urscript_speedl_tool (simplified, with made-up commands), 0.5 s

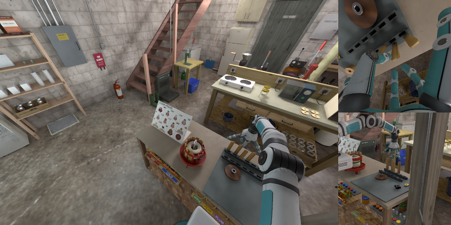R 590 775 515, -1 100 -1, 61 1 79, 36, tips 0 -26 147, 112 -37 129, 15 21 147, -15 21 147, -113 -36 129. Base. Camera 954, 0 66 75, 100 0 0

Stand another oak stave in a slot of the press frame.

speedl(in_tool([-0.001, 0.003, 0.014, -0.01, 0.00, 0.01]), a=5)
rq_move(199)
set_thumb([0.000, 0.003, 0.000])
set_index([0.000, 0.000, 0.000])
set_middle([-0.002, -0.002, 0.000])
set_ring([0.001, -0.002, 0.000])
set_little([0.000, 0.000, 0.000])
set_base([0.000, 0.000, 0.000])
